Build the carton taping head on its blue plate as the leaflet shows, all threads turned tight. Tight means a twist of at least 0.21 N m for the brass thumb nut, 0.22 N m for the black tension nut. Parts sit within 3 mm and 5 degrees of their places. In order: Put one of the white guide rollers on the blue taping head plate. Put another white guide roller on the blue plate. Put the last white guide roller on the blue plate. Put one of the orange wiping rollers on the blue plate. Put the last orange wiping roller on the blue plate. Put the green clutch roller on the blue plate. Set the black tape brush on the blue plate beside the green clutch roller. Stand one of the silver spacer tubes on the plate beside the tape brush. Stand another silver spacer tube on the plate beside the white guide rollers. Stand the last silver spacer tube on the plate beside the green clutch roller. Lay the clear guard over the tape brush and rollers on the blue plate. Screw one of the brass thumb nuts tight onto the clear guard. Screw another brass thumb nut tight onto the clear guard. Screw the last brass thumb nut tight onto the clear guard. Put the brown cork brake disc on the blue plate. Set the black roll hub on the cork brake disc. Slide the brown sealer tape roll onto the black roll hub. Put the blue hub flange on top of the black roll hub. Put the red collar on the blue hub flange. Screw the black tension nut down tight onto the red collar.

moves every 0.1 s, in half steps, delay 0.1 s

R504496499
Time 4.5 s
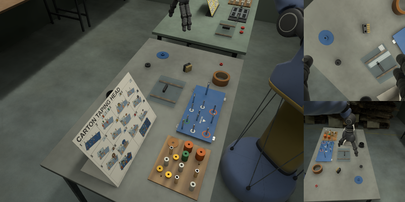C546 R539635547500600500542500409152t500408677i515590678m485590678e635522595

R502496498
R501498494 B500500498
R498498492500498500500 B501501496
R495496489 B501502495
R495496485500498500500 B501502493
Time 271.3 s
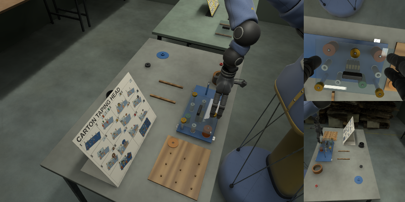C546 R579680426500600500467500406120t500426677i515568678m485569679e575544522

Rt500507500i500489500m500489500
R503498497t500508500i500489500m500489500
Rt500509500i500489500m500489500
Rt500509500i500489498m500489499
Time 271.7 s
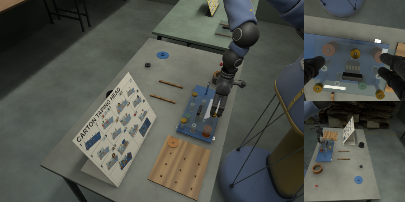C546 R579681426500600500467500406098t500435677i515555678m485556678e575544522

Rt500509500i500488493m500489494 B501503497
Rt500509499i500488487m500488488 B503512488
Rt500509500i500490485m500488484 B506523476
Rt500510497i500496493m500496493 B509533465
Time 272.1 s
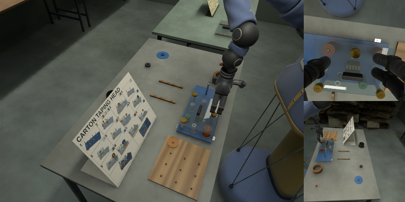C546 R578681427500600500464500407071t500446677i515539669m485540670e577544521

Rt500512490i500498495m500497494 B512543455
Rt500512485m500499497 B514550447
Rt500510490i500498498m500499498 B516556441
Rt500508500i500495497m500495497 B518560437
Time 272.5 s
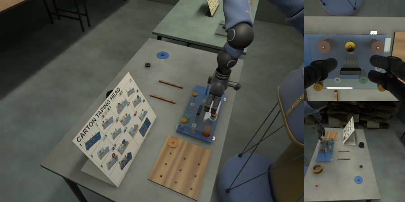C546 R571681425500600500451500413051t500461665i515535662m485535661e584544520

Rt500500499i500500499m500500499 B519562435
Rt500500497i500500499m500499500 B518561436
Rt500498495i500503501m500502501 B517559438
Rt500499498 B516554443
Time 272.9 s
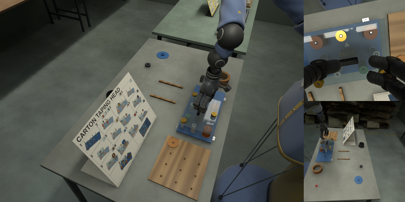C546 R562681426500600500435500424047t500464662i515534660m485534661e594544516

Rt500499498m500501500 B514547451
B510539460
B507529470
B505518482
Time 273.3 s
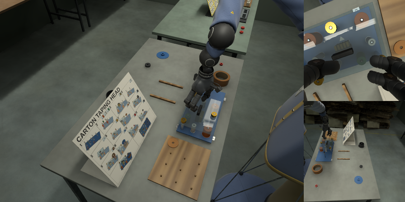C546 R555681428500600500425500434049t500463660i515535661m485535661e599544513

R502498500 B502507493
hold
hold
hold
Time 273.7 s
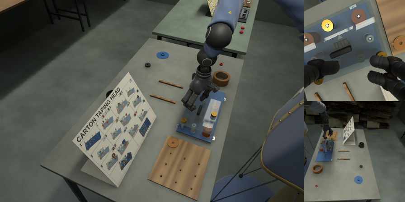C546 R555681428500600500424500435049t500463659i515535661m485535661e600544513

hold
hold
hold
hold
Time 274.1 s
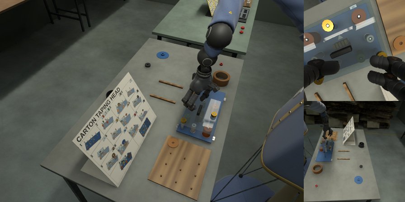C546 R554681428500600500424500435049t500463659i515535661m485535661e599544512

R497488495500498500500
R491480486500492500500
R475478469500474500500
R461480451500454500500
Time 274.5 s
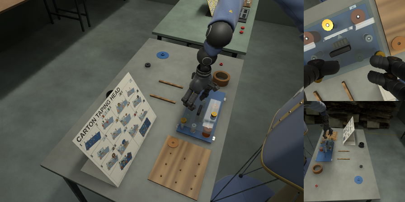C546 R553679426500600500427500431049t500463659i515535661m485535661e598543510

R450486441500438500500e459484443
R445492436500428500500e455484436
R443496435500422502500e455490434
R445500436498422502500e457494436
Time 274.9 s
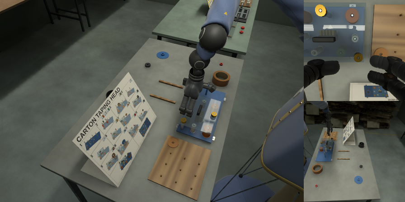C546 R541676414500600500468500405049t500463659i515535661m485535661e588539495

R447506438498422500500e457496434
R448516440498424502500e456502432
R454532447500428502500
R462544455500434502500
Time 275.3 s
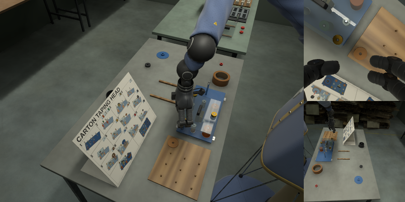C546 R530679401500600500526500403049t500463659i515535661m485535661e578539479

R478546472498456502500
R491538486498480502500
R499526494
R502516498500498500500
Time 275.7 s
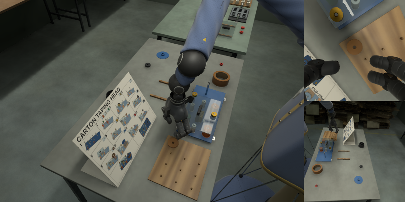C546 R525689396500600500552500414049t500463659i515535661m485535661e573544475

hold
R502500498
hold
hold
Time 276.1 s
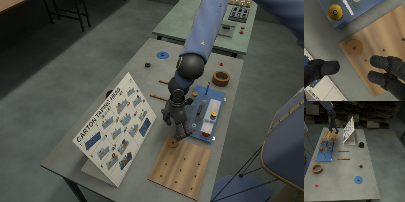C546 R525690396500600500552500415049t500463659i515535661m485535661e572545475

R502508498e496504499
R502520500e491512498
R504538499e484526501
R504552499e480536502
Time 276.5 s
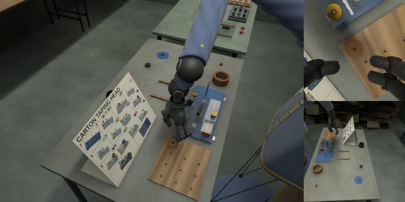C546 R525695396500600500552500415049t500463659i515535661m485535661e570547474

R504558501
R504558501
R504560501
R504558499
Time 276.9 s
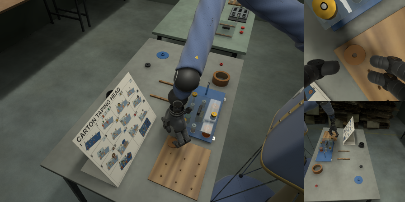C546 R526709397501600500552500415049t500463659i515535661m485535661e565557474

R502548500e483534498
R502538500
R502522498
R502512498
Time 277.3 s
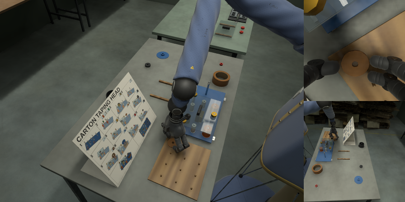C546 R526717397501600500552500415049t500463659i515535661m485535661e562563473

hold
hold
hold
Rt500505499i500495499m500495499
hold
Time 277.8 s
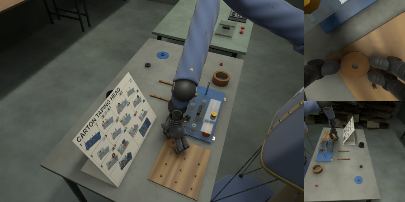C546 R526718397500600500552500415048t500464659i515535661m485534661e562563473

hold
Ri500495500m500499500
Rt500503499i500499499m500498499
Rt500505499i500497499m500497499
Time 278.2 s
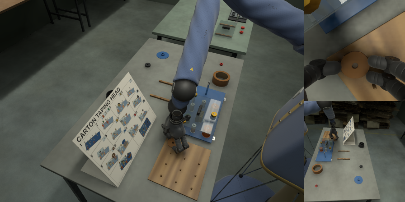C546 R526718397500600500552500415043t500466659i515531661m485532660e562563473

R502500498t500506498
Rm500496499
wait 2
R502492498
R502482500
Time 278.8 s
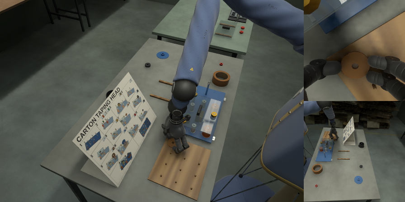C546 R526718397500600500552500415043t500467659i515532661m485532660e562563473

R500466500
R502448502
R508424510e534444517
R517406523500498500500e549428528
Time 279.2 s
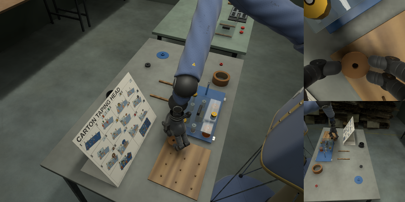C546 R527709397500600500552500415043t500467659i515532661m485532661e567555475

R532404544500496500500e564428549
R545416566500494500500e574436566
R555434584500494498500e582448576
R561450593500494498500e585458582
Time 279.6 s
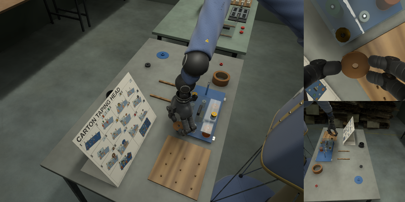C546 R534690409499600500555500416043t500467659i515532661m485532661e583540489

R566468598502494498500e583472582
R567478600502494498500e586480584
R567488600502494498500e588490583
R569494602502494500500e589494579
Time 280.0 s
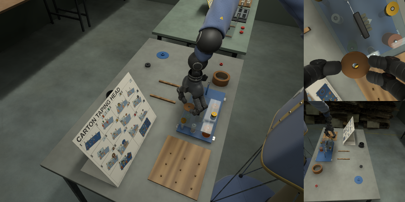C546 R549683431499600499559500419043t500467659i515532661m485532661e603534507

R569498600502494500500e592498576
R567498600502494498500e596502573
R569502600502494498500e599508570
R567502600502494500500e605510567
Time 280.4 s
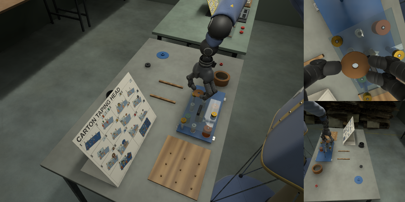C546 R564683454500600499562500422043t500467659i515532661m485532661e625535524

R563502593502494500500e601514560
R557504582e592520554
R542504562e573534552
R528506545e554548550
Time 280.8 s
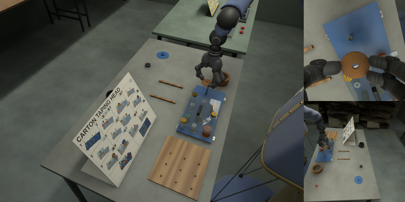C546 R577685474499600499565500424043t500467659i515532661m485532661e645539537

R516508525e531546538
R508506510e516536527
R504502501e507520515
R502498498
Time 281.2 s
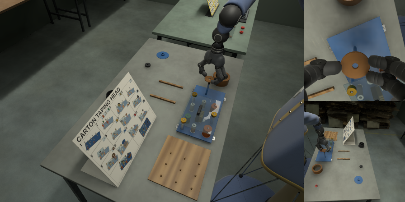C546 R580686480500600500565500424043t500467659i515532661m485532661e650546542

hold
hold
R502508498e501522512
R503518497e500538520
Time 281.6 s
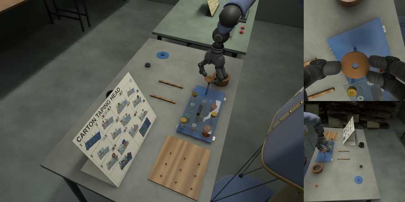C546 R580687480500600500565500424043t500467659i515532661m485532661e649548543

R503522497e499542523
R502520498e498540521
R499528496500498500500
R501538496
